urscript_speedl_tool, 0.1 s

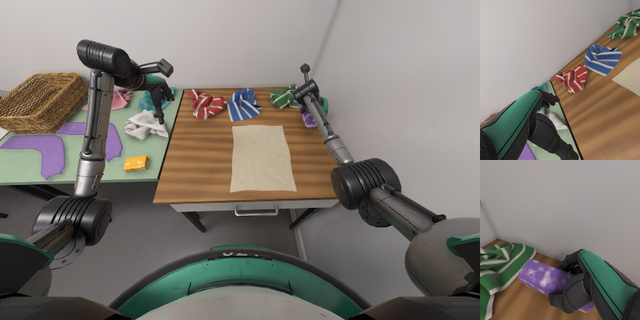R 312 468 588, -3 88 48, 100 0 6, 42, tips 15 18 124, 21 75 126, 4 75 125, -13 75 121, -27 86 109. L -244 339 440, 0 100 0, 0 0 -100, 96, tips 15 12 123, 21 -106 124, 4 -106 125, -13 -107 122, -28 -104 102. Base. Head 0 52. Camera 1347, 0 82 57, 100 0 0

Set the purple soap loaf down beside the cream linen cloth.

speedl(in_tool([-0.051, -0.106, -0.035, 0.29, 0.00, -0.53]), a=5) # right
rq_move(182) # right
set_thumb([0.000, 0.000, 0.000]) # right
set_index([0.000, 0.000, 0.000]) # right
set_middle([0.000, 0.000, 0.000]) # right
set_ring([0.000, 0.000, 0.000]) # right
set_little([0.000, 0.000, 0.000]) # right
speedl(in_tool([0.000, 0.000, 0.000, 0.00, 0.00, 0.00]), a=5) # left
rq_move(0) # left
set_thumb([0.000, 0.000, 0.000]) # left
set_index([0.000, 0.000, 0.000]) # left
set_middle([0.000, 0.000, 0.000]) # left
set_ring([0.000, 0.000, 0.000]) # left
set_little([0.000, 0.000, 0.000]) # left
set_base([0.000, 0.000, 0.00])
set_head([0.00, 0.00])
